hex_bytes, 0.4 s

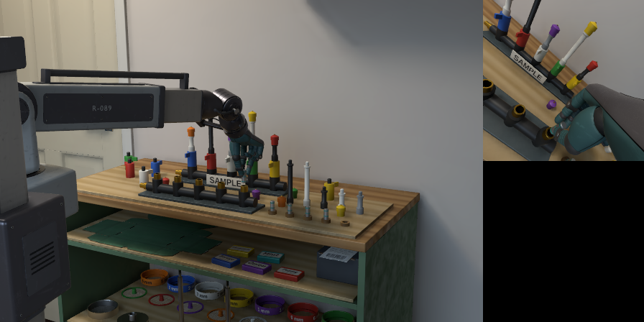R -1 427 1707, 1 100 1, 49 -1 87, 4, tips 15 39 122, 23 56 121, 6 59 123, -8 29 64, -17 31 57. Base. Camera 1384, 0 23 97, 100 1 0

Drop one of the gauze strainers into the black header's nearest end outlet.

80D801808800800800FFF7FB7CA81680881680B80380D80C800800800800800800800800800
